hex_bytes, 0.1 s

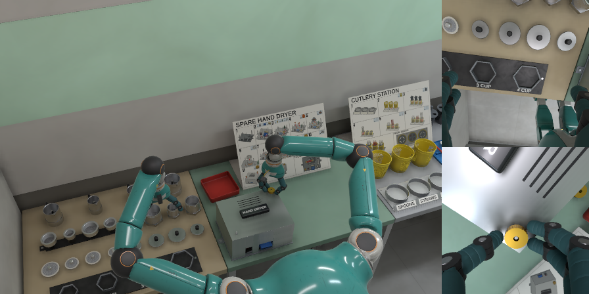R 186 1344 1217, 1 100 -1, -86 1 52, 27, tips 0 -23 146, 12 22 146, -12 22 147. L -224 1260 1027, 0 100 0, 92 0 39, 126, tips 0 75 145, 12 -74 147, -12 -74 147. Base. Camera 2346, -1 68 74, 100 1 0

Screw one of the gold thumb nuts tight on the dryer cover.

8008008008017F6583C86800800800800800800800800800800800800800800800000800800800800800800800800800800800800
